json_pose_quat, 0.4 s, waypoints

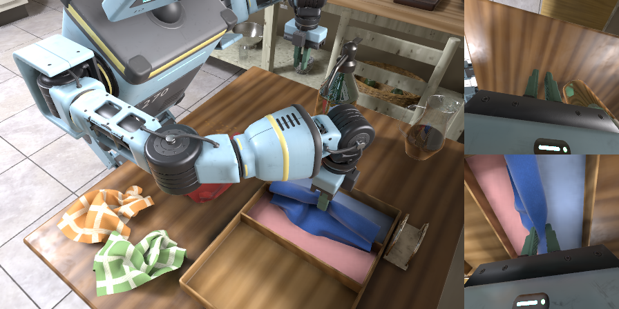R 627 -36 832, 0 -1 -100, -2 100 -1, 17. L 342 336 899, 0 1 -100, 100 0 0, 14. Base. Camera 751 -529 1446, -43 56 -71, 79 61 0
{"right": {"position": [0.627, -0.036, 0.832], "rotation": [0.002, 0.012, -1.000, 0.006], "gripper": 0.017}, "left": {"position": [0.342, 0.336, 0.899], "rotation": [0.003, -0.707, -0.707, -0.001], "gripper": 0.014}, "base": [0.000, 0.000, 0.000]}

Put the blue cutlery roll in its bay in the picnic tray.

{"right": {"position": [0.627, -0.010, 0.827], "rotation": [0.002, 0.012, -1.000, 0.005], "gripper": 0.014}}
